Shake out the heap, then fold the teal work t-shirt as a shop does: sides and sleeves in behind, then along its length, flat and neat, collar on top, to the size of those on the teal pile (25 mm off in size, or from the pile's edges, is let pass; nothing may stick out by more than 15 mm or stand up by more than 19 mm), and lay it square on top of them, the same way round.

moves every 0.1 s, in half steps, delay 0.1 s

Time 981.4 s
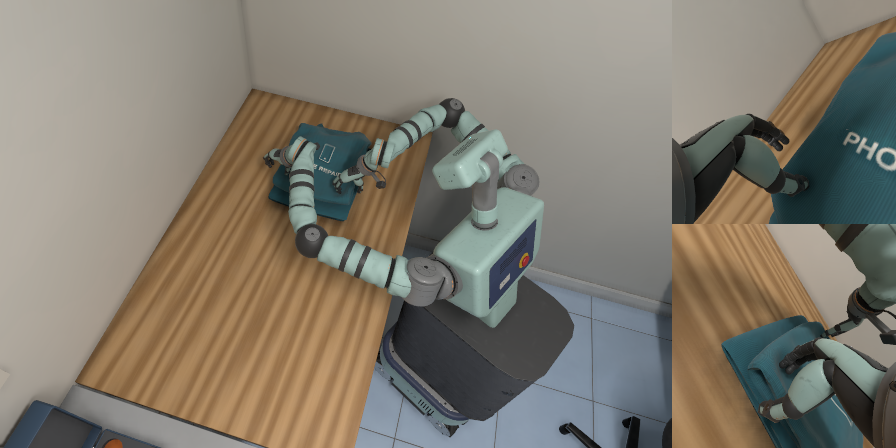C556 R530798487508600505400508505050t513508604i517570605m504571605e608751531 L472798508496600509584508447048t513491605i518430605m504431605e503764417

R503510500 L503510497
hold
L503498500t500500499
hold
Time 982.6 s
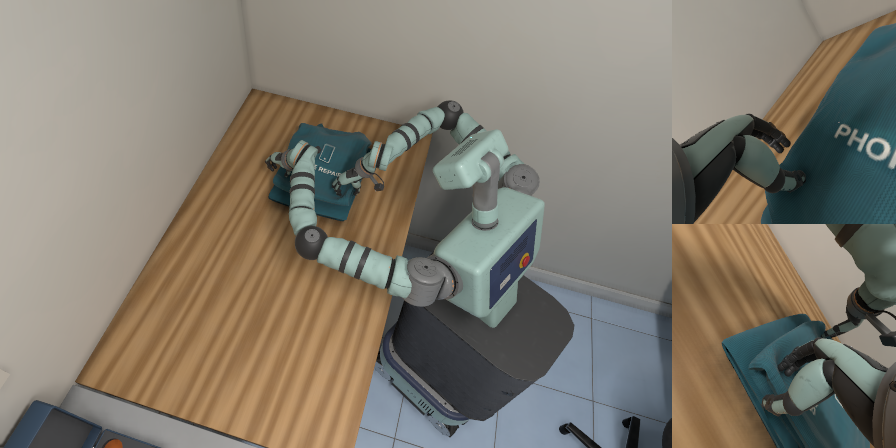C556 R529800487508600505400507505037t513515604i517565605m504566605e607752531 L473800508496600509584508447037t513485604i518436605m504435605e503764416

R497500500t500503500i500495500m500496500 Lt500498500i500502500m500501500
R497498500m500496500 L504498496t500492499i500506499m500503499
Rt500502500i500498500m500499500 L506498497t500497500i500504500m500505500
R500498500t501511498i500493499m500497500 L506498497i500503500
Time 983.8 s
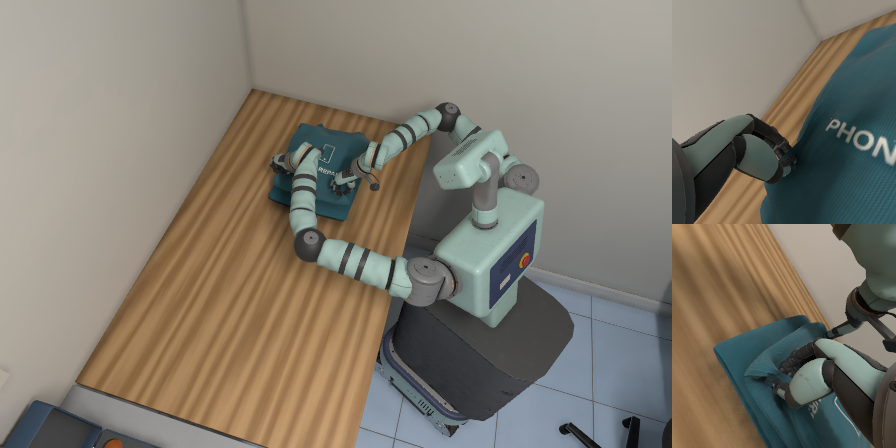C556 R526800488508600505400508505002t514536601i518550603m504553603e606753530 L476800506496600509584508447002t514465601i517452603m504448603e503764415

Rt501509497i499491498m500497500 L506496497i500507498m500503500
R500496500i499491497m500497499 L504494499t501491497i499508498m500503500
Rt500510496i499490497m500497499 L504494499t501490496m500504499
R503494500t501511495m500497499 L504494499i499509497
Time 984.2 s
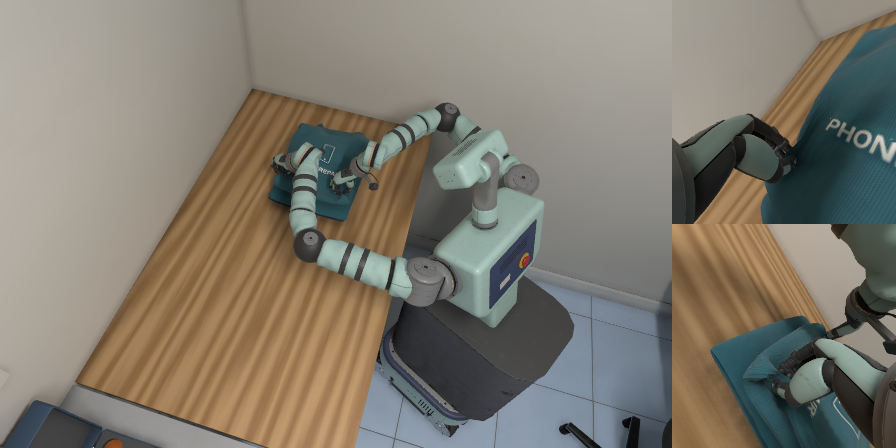C556 R525800488508600505400508504002t514536601i517550604m504551603e605753529 L476800506496600509584508447001t514465602i517452604m504450604e502764414

Ri500489496 Lt501489496i500510497m500504499
R501494499m500497499 L501494499
R501494499 L501492499t501488495m500504499
R504488496t501512495 L501486499t501487495i499511496m500504499
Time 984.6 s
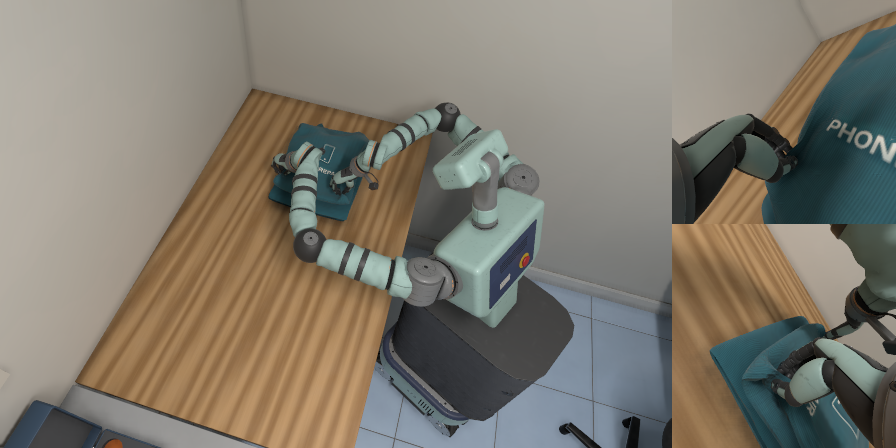C556 R525799488508600505400508504001t514536602i518549604m504550604e605753529 L476799506496600509584508447000t514465602i518453604m504452604e502763414

R506482494m500497499 L500482497m500504499
R506480494 L500480494t501486495
R506480494m500496499 L500478494t501486494m500504498
R506478494i499489496 L499478496t501485494i500512495m500505498
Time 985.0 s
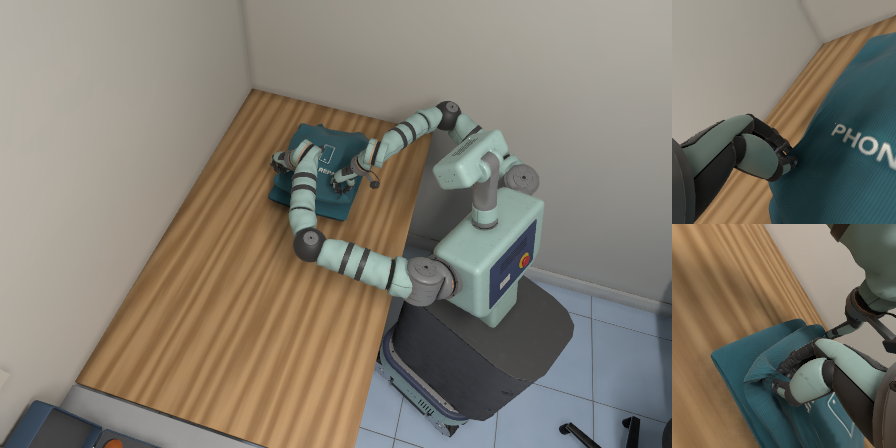C556 R526796486508600505400507504001t514536602i518549605m504550604e605750528 L475795505496600509584508447000t514465603i517452605m503453604e502762413

R506480494 L499480496
R504486496 L500486497
Rt501513495i499488496
Lm501505498
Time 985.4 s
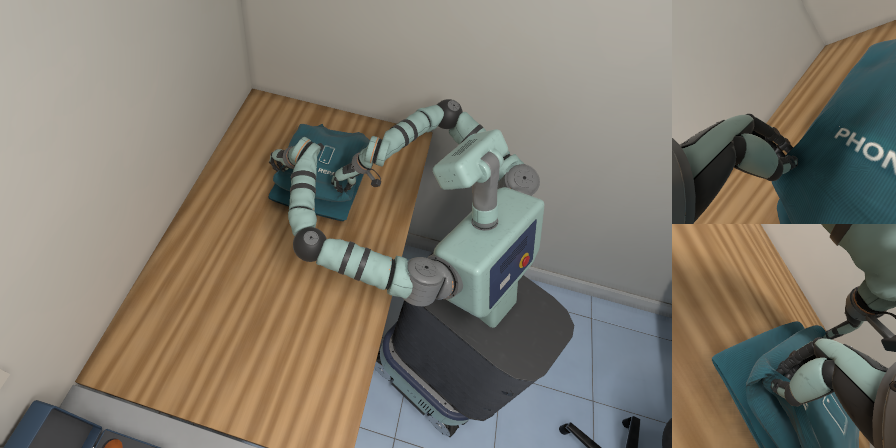C556 R526793486508600505400507504001t514536602i518549605m504550604e605749528 L475793504496600509584508447000t514465603i518452605m503453604e502761413

hold
Rt501514494m500495498
Ri499487495 Li498513495
hold
L500496500i499513495
hold
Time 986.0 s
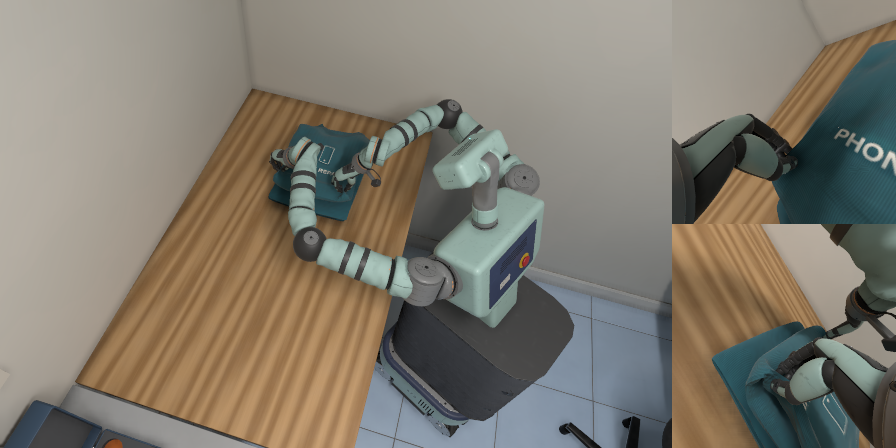C556 R526793486508600505400508504001t514536602i518549605m504550604e605749528 L475793505496600509584508447000t514465603i517453605m504453604e502761413

L503496500t501484493m500505498
Lt501484493
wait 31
R503492492 L500490492
R502486484 L496484484
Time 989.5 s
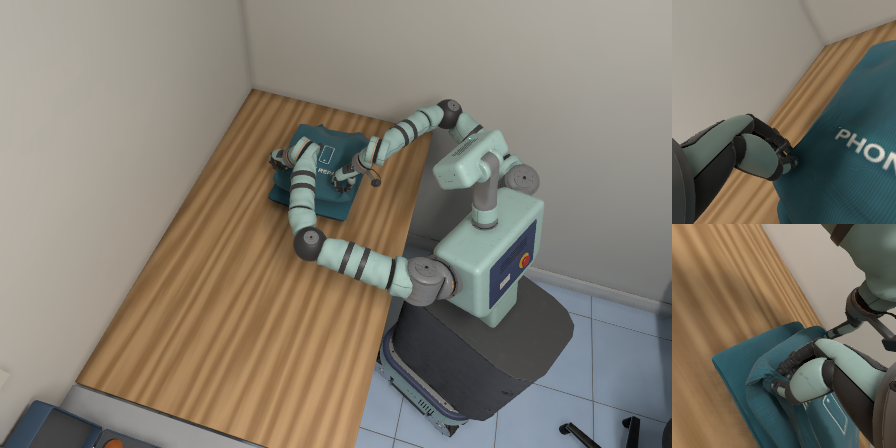C556 R526793486508600505400508505001t514536602i518549605m504550604e605748528 L474793505496600509584508447000t514466603i518453605m504454605e502761413

R500484483 L496482482
R500484483 L496482482
R500484483 L496482482
R500486483 L496484482
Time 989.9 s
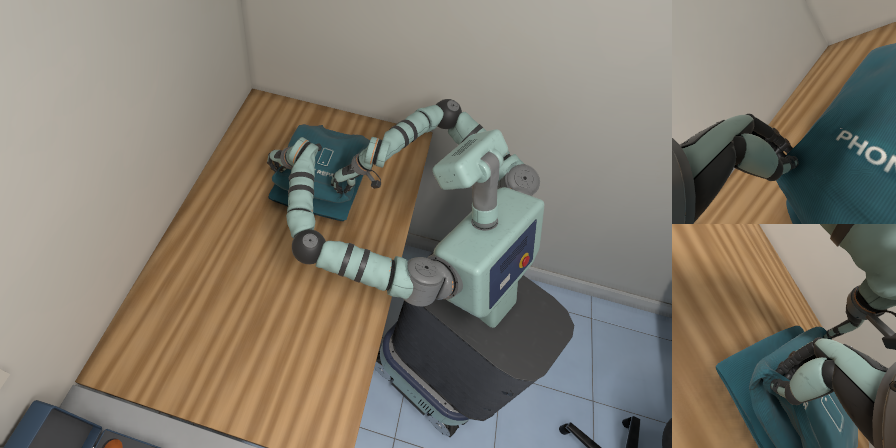C556 R526791482508600505400508505001t514536602i518549605m504550604e604747526 L473790501496600509584508447000t514466603i518453605m504454605e502760410

R499490482 L496490482
R499494482 L497494480
R499496482 L496496479
R499496482 L497496480
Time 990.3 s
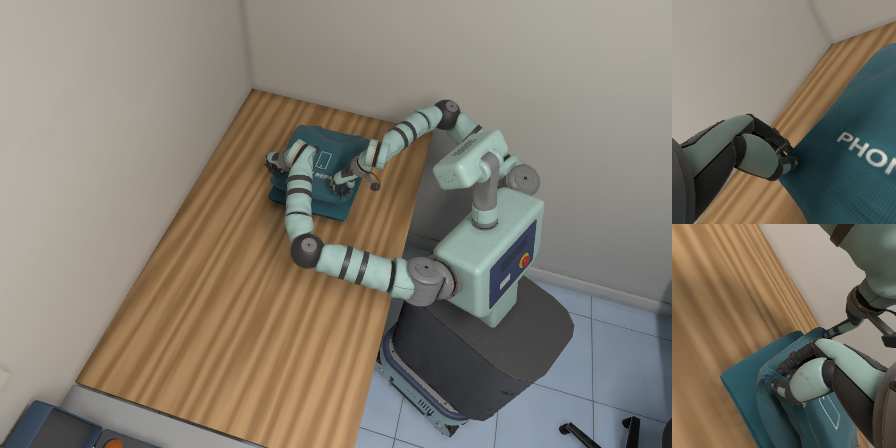C556 R525789478508600505400508505001t514536602i518549605m504550604e602745523 L472789497496600509584508447000t514466603i518453605m504454605e501759405

R499496482 L497496480
R500496483 L497496480
R500498489 L499496487
hold
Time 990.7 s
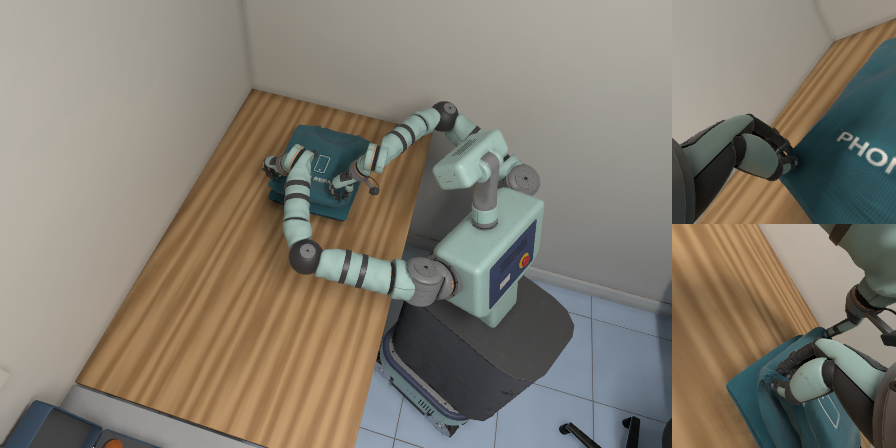C556 R524789475508600505400508505001t514536602i518549605m504550604e600745521 L470789493496600509584508447000t514466603i518453605m504454605e500759402

hold
hold
hold
R504496499
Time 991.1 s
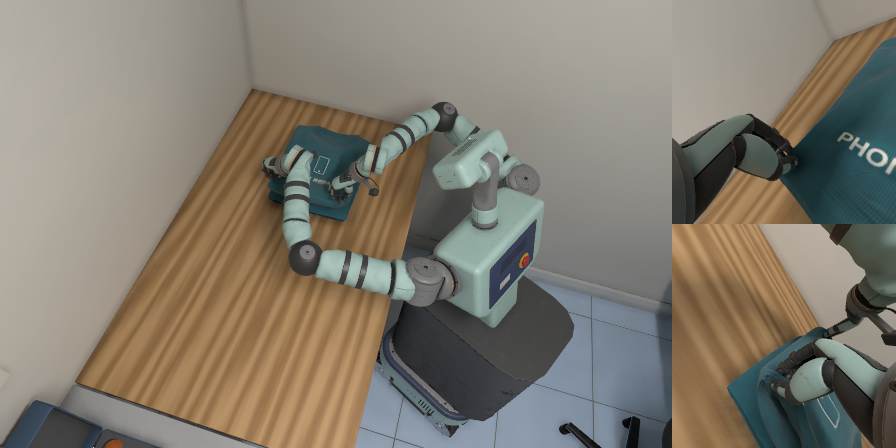C556 R524789474508600505400508504001t514536602i518549605m504550604e600745521 L470789492496600509584508447000t514466603i518453605m504454605e500759402

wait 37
R501508496 L501508493
R499518490 L500518489
R499522487 L500522486
R499522487 L500524486
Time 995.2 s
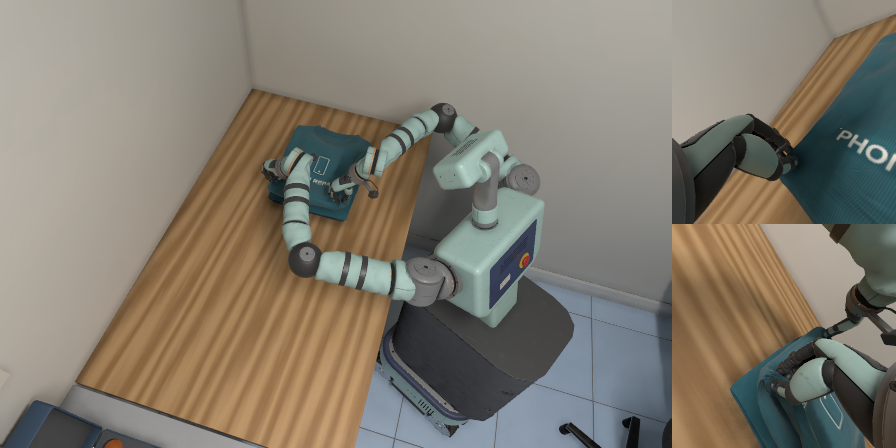C556 R523792473508600505400508504001t514536602i518549605m504550604e599746520 L470791491496600509584508447000t514466603i518453605m504454605e500760400

R499520490 L500520489
R500518494 L503518492
R500516494 L503516492
R500514494 L501516493
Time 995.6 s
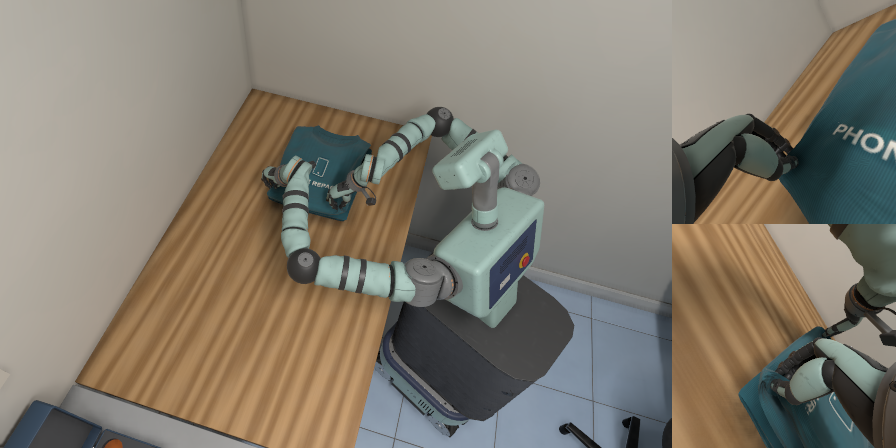C556 R522798471508600505400508505001t514536602i518549605m504549604e597749519 L470797489496600509584508447000t514466603i518453605m504454605e499763397

R500508497t500513494i499488495 L501510496t500488495i499510496m500503498
R503502500t500513495m500496499 Lt499499500i500502499m500499500
Rt500508497i499491497m500497499 Lt499506501i500497500m500496500
Rt499499500i499497499m500499500 Lt499507501i500496500m500496500
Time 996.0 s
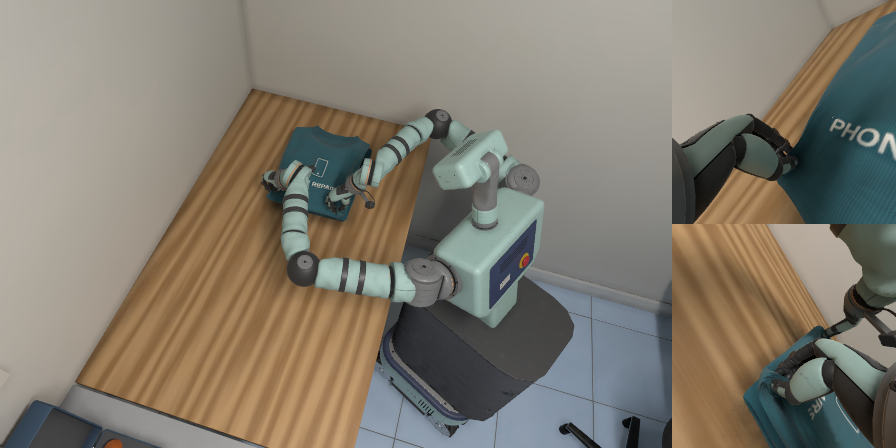C556 R522800470508600505400508504001t514536603i519549605m504549604e597750519 L469799488496600509584508447002t514466603i518452605m503452605e499763397

Rt498493502i499501500m500501501 Lt499507501
Rt498491502i500503500m500503501 Lt499507501i500497501m500497501
R506496500t498490501i500505500m500504500 L501496501t499504500i500497500m500497500
R508496500t499495500i500503500m500502500 L500494503m500497500
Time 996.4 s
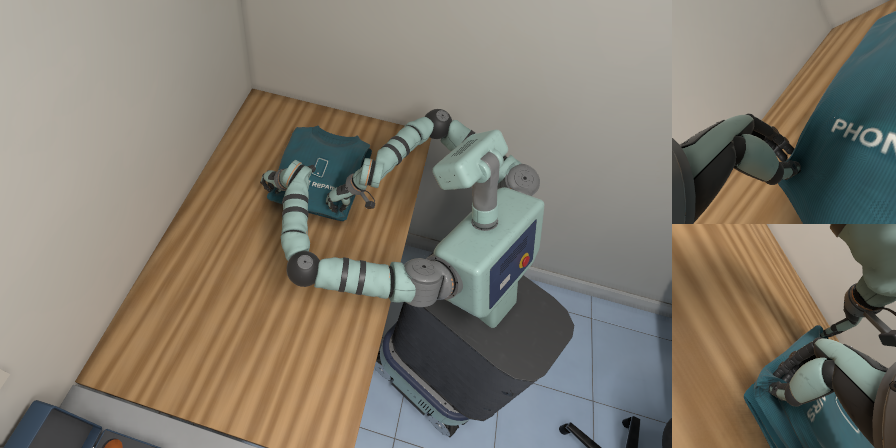C556 R522800470508600505400508504007t513530604i518550605m503550605e597750519 L469799488496600509584508447012t513473604i518449605m503449605e499763397

R508496500t500495500i500505500m500504500 L497494503t500503500i500496500m500496500
R508496500t500498500i500503500 L497496503i500497500
R510496499t500496500i500505500m500505500 L497496503t500504500i500496500m500496500
R510496499t500498500i500502500m500503500 L499496504t500502500m500498500
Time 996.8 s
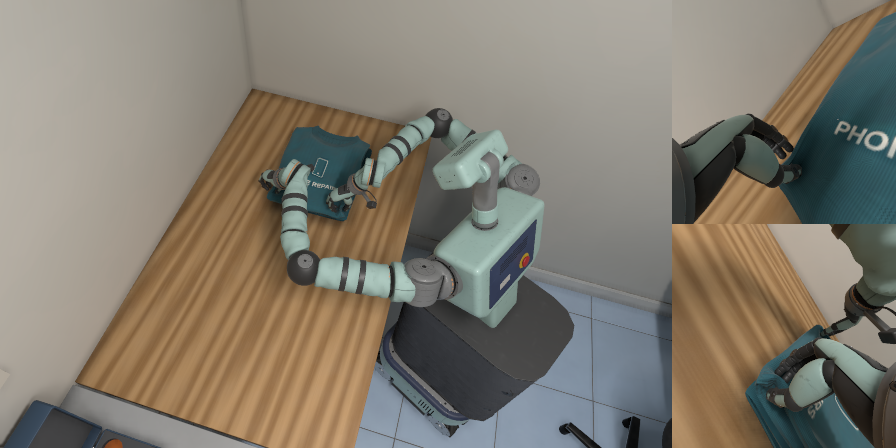C556 R523799471508600505400507505019t512523604i518555605m503555605e597750519 L468799489496600509584508447020t513477604i518444605m503444605e499764398

R508496500t500495500i500505500m500505500 L500496503t500505500i500495500m500495500
R508496500t500497500i500502500m500502500 L499496501t500502500i500498500m500498500
R510496499t500494500i500505500m500505500 L497496503t500505500i500495500m500495500e501498507
Rt501497500i500502500m500502500 L499496504t500502500i500498500m500498500
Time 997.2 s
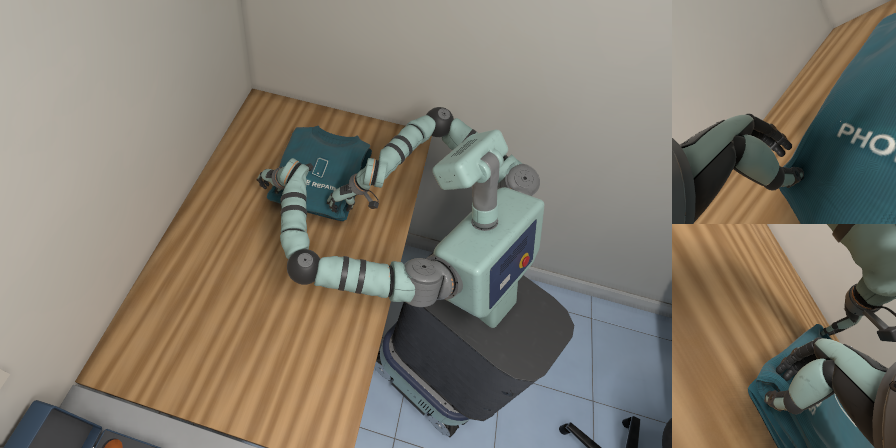C556 R525799470508600505400507504028t512519604i518560605m503560605e598749520 L467799489496600509584508447028t512481604i518440605m503440605e499763398

R508496500t501494500i500506500m500506500 L499496504t500506500i500494500m500494500
R510498499t500498500i500502500m500502500 L497496503t500502500i500498500m500498500
R510498499t500494500i500506500m500506500 L499496501t500506500i500494500m500494500
R508494500 L499494501
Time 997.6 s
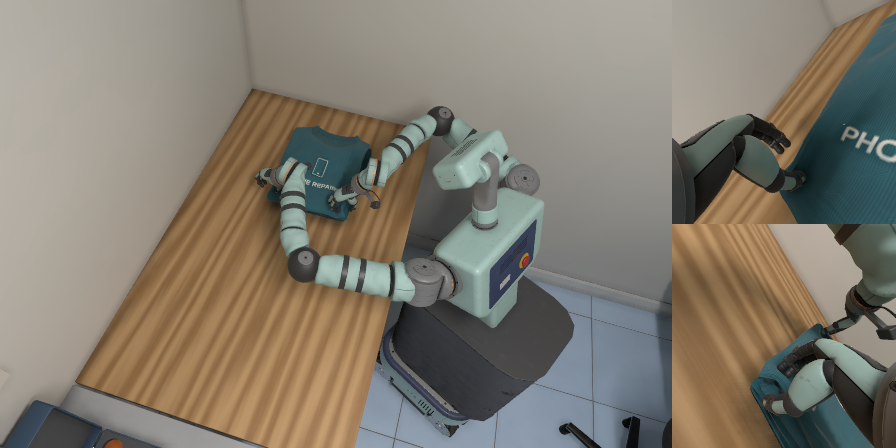C556 R526799470508600505400507505037t513515604i518564605m503564605e599749521 L466799490496600509584508447038t512486605i518436605m503436605e500763399

R507486504 L501486504
R506480506 L504478507
R506476509 L506476509
R506474509 L506476509
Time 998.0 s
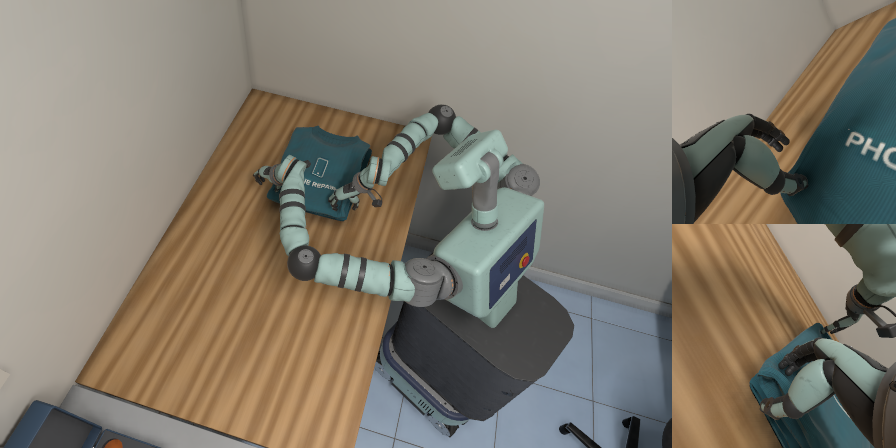C556 R527797471508600505400508504045t513511604i518568605m503568605e599748521 L466797491496600509584508447045t512489605i518432605m503432605e500762401

R506476509 L506476509
R506478509 L506476509
R504486504 L504484504
L504492501
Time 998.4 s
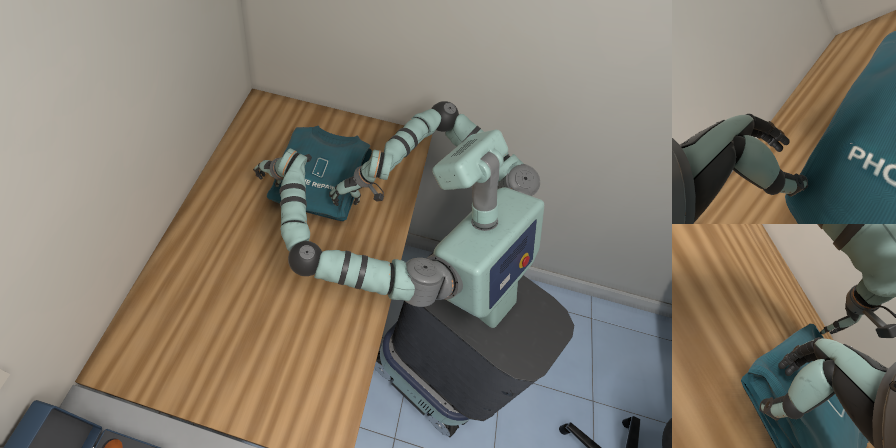C556 R528792473508600505400508504045t513511604i518568605m503568605e601745522 L466792493496600509584508447046t512490605i518432605m503431605e500761403

R503496500
hold
R503496500
hold
R501500504t500499500m500501500 L506500500
R500506511 L508506503
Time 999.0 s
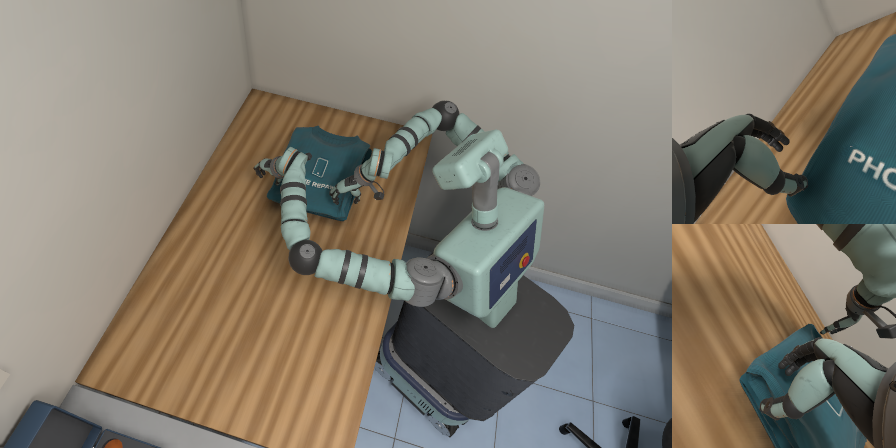C556 R527792473508600505400508504045t513510604i518568605m503569605e601745522 L466792493496600509584508447046t512490605i518432605m503431605e500761403

R500510517i500501500 L510510504
R498512518t500499500 L513510504
R500512514 L511510503
R503510506 L507510501
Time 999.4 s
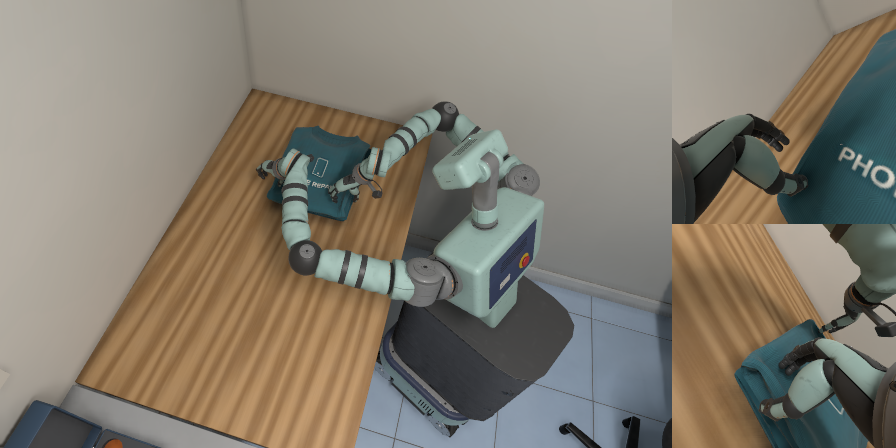C556 R527795477508600505400508504047t513510604i518569605m503569605e602747524 L468795494496600509584508447046t512490605i518432605m503431605e500762404

R503510500 L504510501
R503510497 L503510500
R501510499 L504510499
R503510500 L504510499
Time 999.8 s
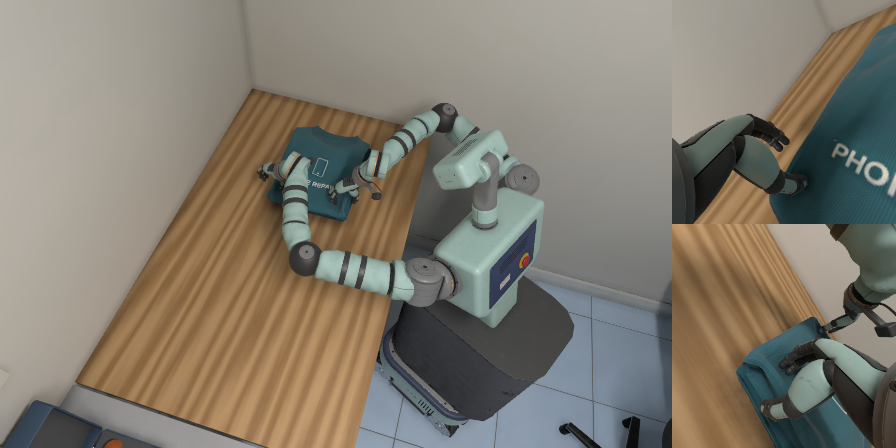C556 R526798477508600505400508504047t513509604i518569605m503569605e602750525 L468799495496600509584508447046t512490605i518432605m503431605e500763404

R503508500t500503500i500498500m500499500 L503506497t501497500i500501500m500501500
R500504500t501510500i500494500m500497500 L504500499t501490499i500505500m500503500
R499500501t500504500i500496500m500496500 L506498497t500496500m500504500
R499498501t500506500i500496500 L506498497t500494500m500502500
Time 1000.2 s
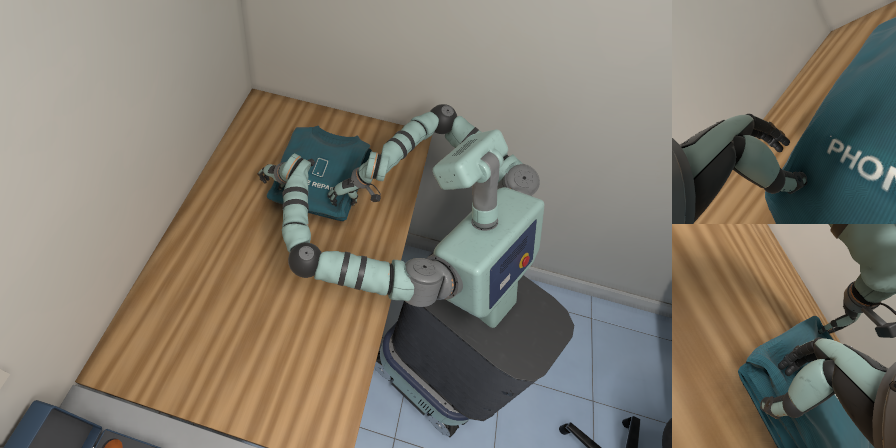C556 R526800477508600505400508504038t513515604i518566605m503567605e601751525 L469800494496600509584508447037t513484604i518435605m503434605e500764403

R497498500t500501500i500498500 L507498499t499500500i500502500m500502500
R497500500t500502500i500498500 L507498499t500498500i500502500
R497500500t500508499i500494500m500497500 L507498496t500493499i500506499m500504499
Rt500502500i500497500m500496500 Lt500499500i500503500m500504500
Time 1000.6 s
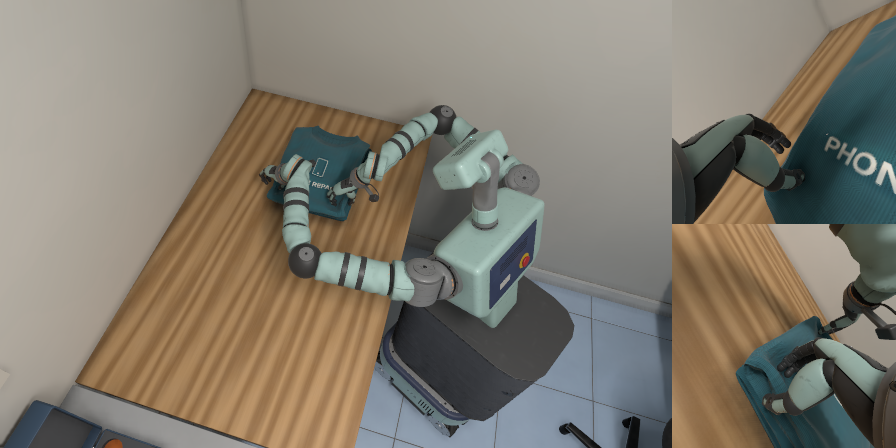C556 R525800477508600505400508504032t513518604i518562605m503564605e601751524 L470800494496600509584508447031t513481604i518439605m503436605e500764402

R497498500t500503500i500496500m500496500 L506498497t500498500i500504500m500505500
R497500500t500498500i500499500m500498500 L506498497m500504501
R497498500t500507499i500495499 L506496497t500497500i500504500m500504500
Rt501515496i499491498m500496499 L509496497i500502500m500501500
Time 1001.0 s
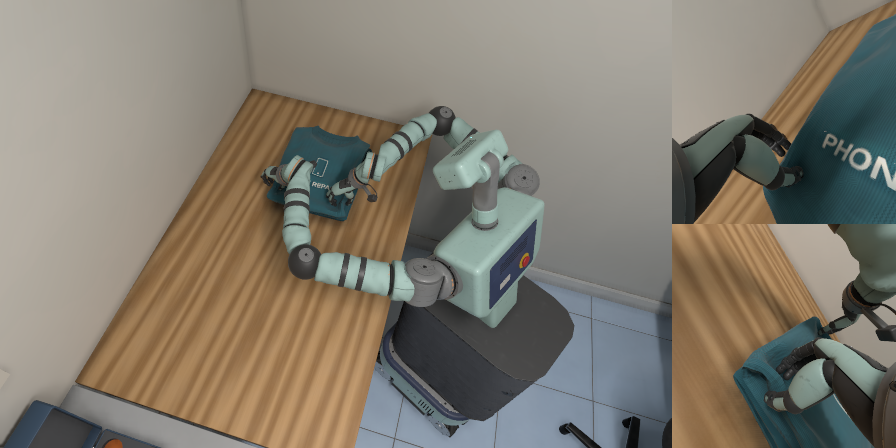C556 R524800477508600505400508505025t513521604i518558605m503560605e600752523 L470800493496600509584508447024t513478604i518443605m503442605e500764402

R499496499t502520494i499488497m500495499 L509496497t500493499i500505499m500502499
R497496500t501516495i500489497m500495499 L507494496t500498500i500503500m500504500
R499496501m500495499 Lt500498500i500504500m500505500
R499496501t500507498i500493498m500496499 L506494497t500499501
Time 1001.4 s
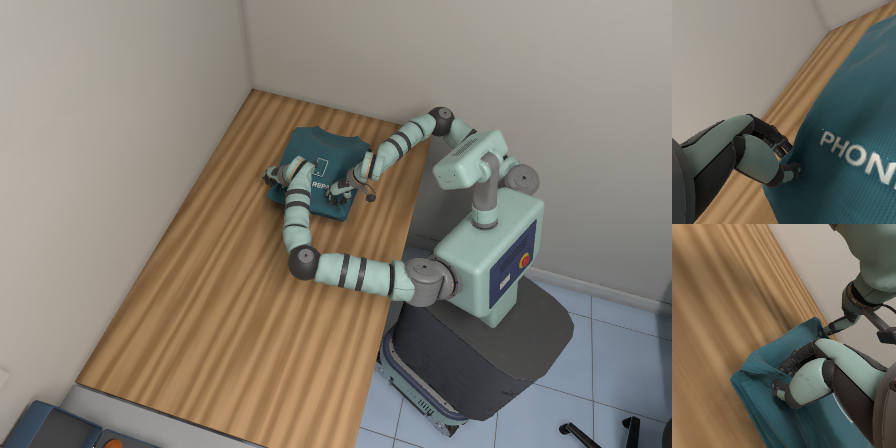C556 R523800477508600505400508504003t514536600i518550603m503554603e600752523 L471800493496600509584508447016t513475604i518447605m503445605e500764401

R497496500t500507498i499492498 L509496497t500498501i500504500m500505500
R499496499t501508498m500497500 L509496497t500498500m500504500
R500494500t501509497i500491497m500497500 L506494497t499496500i500504500m500504500
Ri500490497m500496500 Lt500493498i500504499m500502499
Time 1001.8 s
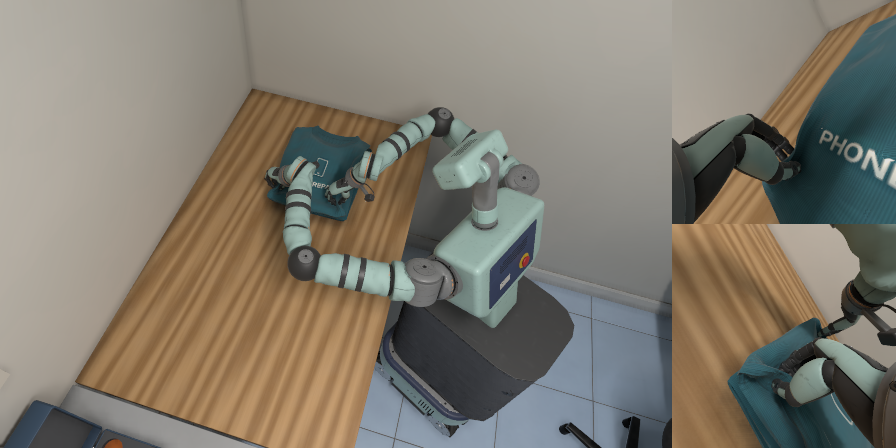C556 R522800477508600505400508505002t514537601i517550604m503552603e599752522 L472800492496600509584508447010t513472604i518450605m503450605e500763401

Rt501510496i500489497m500496499 L503494500t501486495i499508497m500504498
R501496499 L503494500t502481492i499512495m500506497
R501494499t501511496i499488496m500496499 Lt502484494
Rt501512495 L503494500
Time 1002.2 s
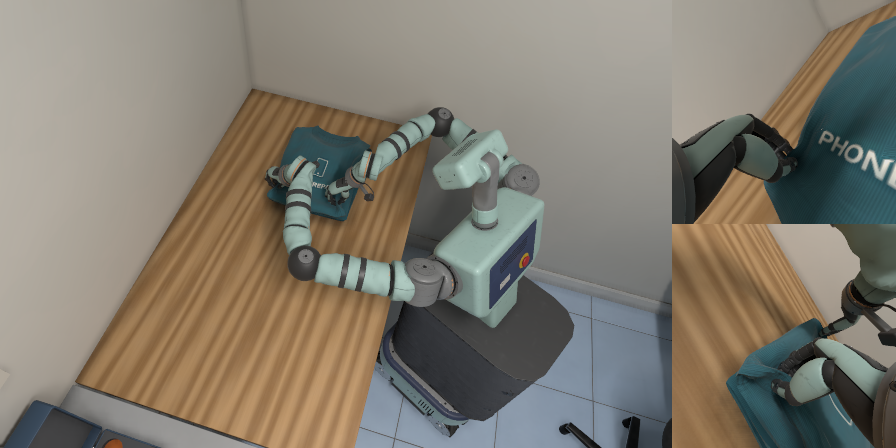C556 R521800477508600505400508505001t514536602i518549605m503550604e599752522 L472799492496600509584508447001t513466603i517453604m503453604e500763400

R504492499m501495499 L503490497
R506486494i500488495 L501486496i500512495m501505498
R506482492t501513495m500495498 L499482493
R506482492i499487495 L497480491
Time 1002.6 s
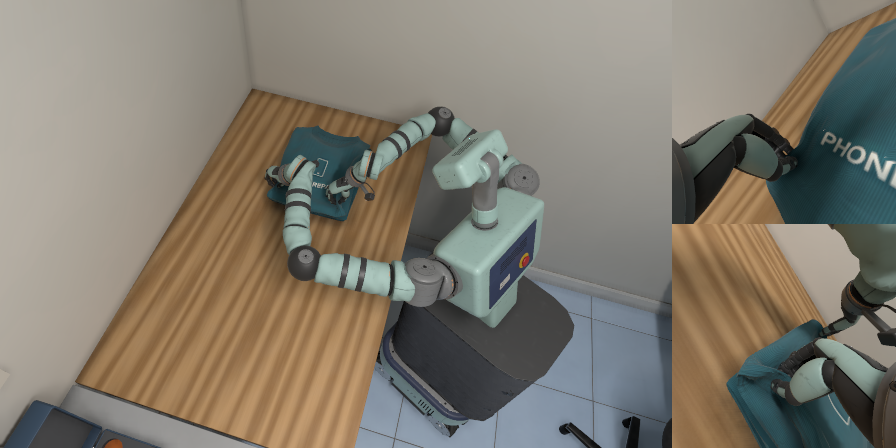C556 R522798476508600505400508504001t515536602i518549605m504550605e599750522 L472797491496600509584508447001t514466603i518453605m504452604e500762400

R504482490 L497480494t501485493m500506498
R504480490 L497482494
R504484493t501514494 L500486494
L503490497
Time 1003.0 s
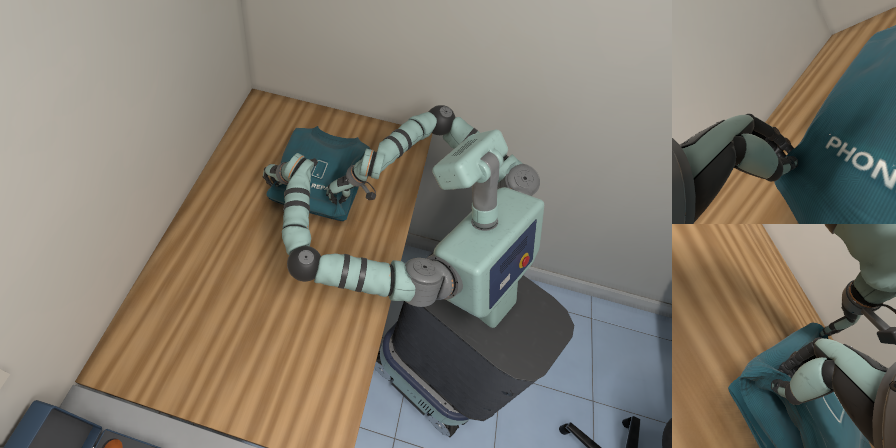C556 R522794475508600505400508505001t514536602i517550605m503550605e599748521 L471794490496600509584508447000t514466603i519453605m504453605e500761399

hold
Rm501495498
hold
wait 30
R503494492 L500494492
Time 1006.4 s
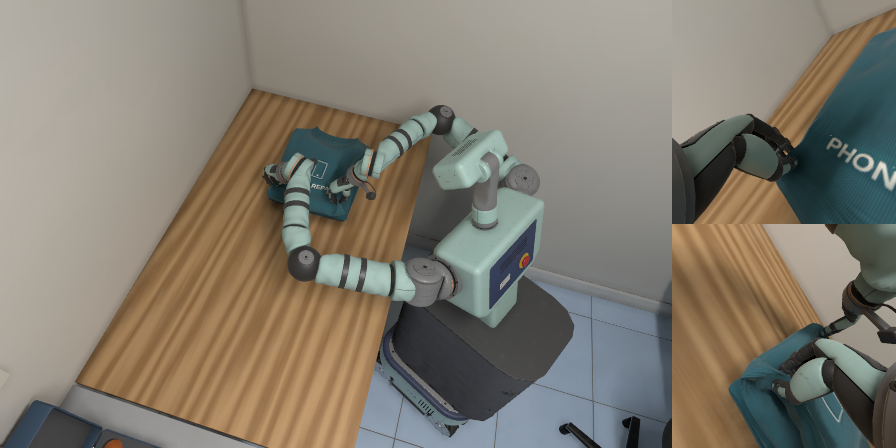C556 R522794475508600505400508504001t514536602i516550605m504550605e599748521 L471794490496600509584508447000t514466603i519453605m504453605e500761399

R500490483 L496490484
R499488479 L495488480
R499490479 L496490479
R500490480 L496490482
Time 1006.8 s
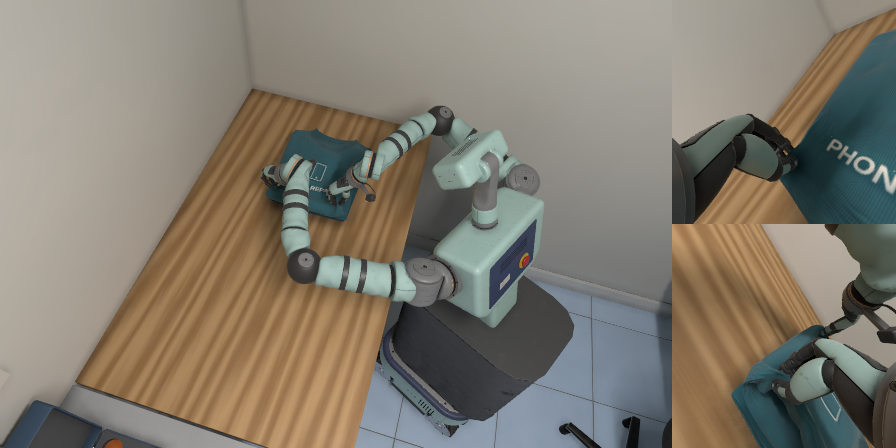C556 R522793471508600505400508505001t514536602i516550605m504550605e597747518 L469793487496600509584508447000t514466603i519453605m504453605e499760395

R500490480 L496490482
R499490482 L496490482
R499490482 L496488482
L497490489
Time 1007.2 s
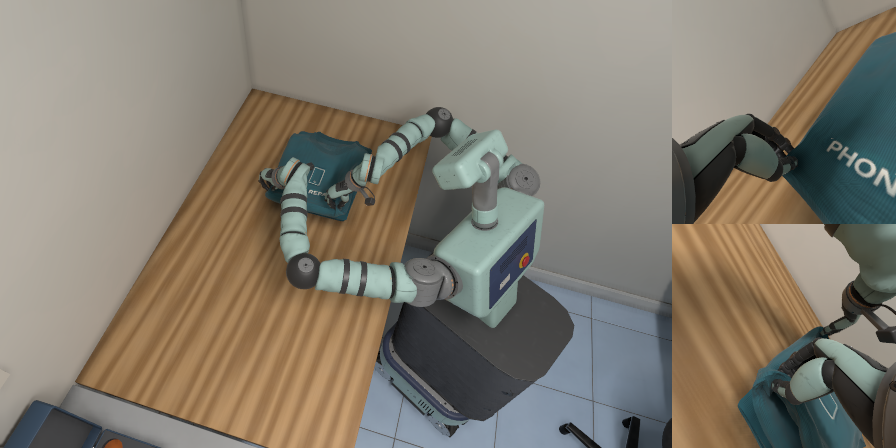C556 R521792467508600505400508505001t514536602i516550605m504550605e596746515 L468792483496600509584508447000t514466603i519453605m504453605e499760392

hold
hold
hold
Lt501484493
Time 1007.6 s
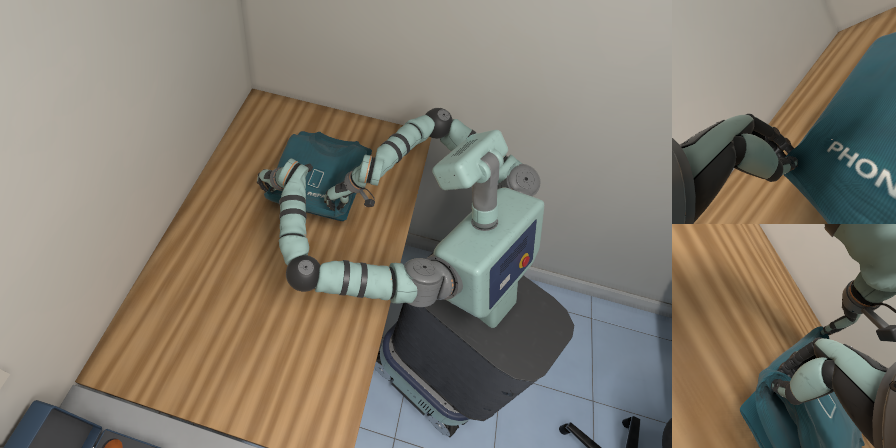C556 R521791466508600505400508504001t514536602i516550605m504550605e595745514 L467791482496600509584508447000t514466603i519453605m504453605e499759391

hold
hold
R504496499 Li498512495
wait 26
R503506497 L503504497
R501514496 L501514496
